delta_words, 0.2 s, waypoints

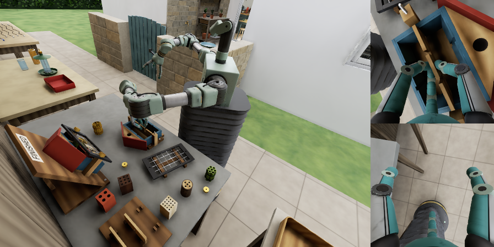R -205 540 1303, -45 88 13, 78 32 54, 142, tips 0 -82 147, 71 41 147, -71 41 147. L -182 673 763, 36 86 -35, -63 -5 -78, 2, tips 0 13 146, 6 -4 145, -4 -5 145. Base. Camera 738, 7 63 77, 99 -11 0

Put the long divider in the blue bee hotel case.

R right 0 tipaway 0t500500500 L down 12 tipaway 0 open 17t500477487i476515480m524516479 B500500500
